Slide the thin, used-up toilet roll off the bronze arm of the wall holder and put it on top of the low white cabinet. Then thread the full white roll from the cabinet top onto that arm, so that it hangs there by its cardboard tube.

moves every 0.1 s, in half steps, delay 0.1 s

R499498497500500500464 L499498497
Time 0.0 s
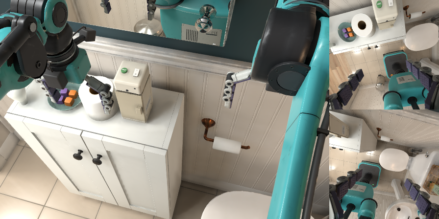C556 R543627332500600500596500473116e505575233 L449639347500600500596500473116e414573245

R500506500501502503500
R501520503502508505500
R506544507505516510500
R511568511508522514500
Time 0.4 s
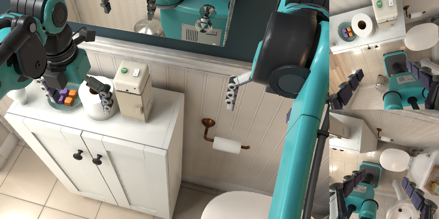C556 R543629333498600501596502471093e505575233 L449639346500600500596500473116e414573245

R516588515510528519500
R516602519511534521500
R517610522510538523500
R516614525509538525500
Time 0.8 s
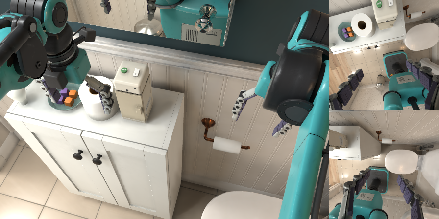C556 R546644336488599507588514455080e507576234 L449639346500600500596500473116e414573245

R517614528511538526500
R515614532512538524500
R513614533512538524500
R513614533510538523500
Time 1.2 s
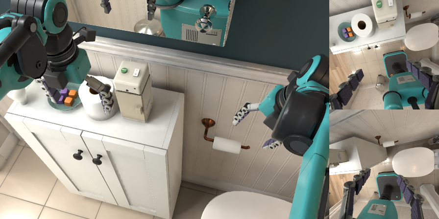C556 R549665341476596517573530438080e512578239 L449639346500600500596500473116e414573245

R512614535510538523500
R514614536512538524500
R513614533512538524500
R513612533512538524500
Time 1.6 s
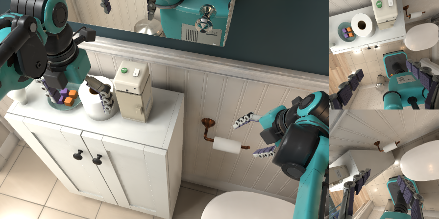C556 R551685348468590530552543427080e519582248 L449639346500600500596500473116e414573245

R513612533510538523500
R513614533510538523500
R514614531510538523500
R514614529512538524500
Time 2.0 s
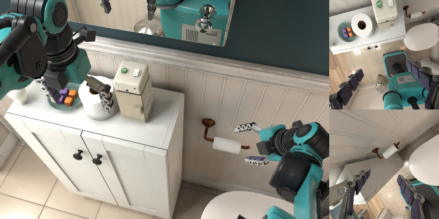C556 R553705354464583543528554420080e528591258 L449639346500600500596500473116e414573245

R514614531512538524500
R514614531512538524500
R514610529510536523500
R513602527508534523500
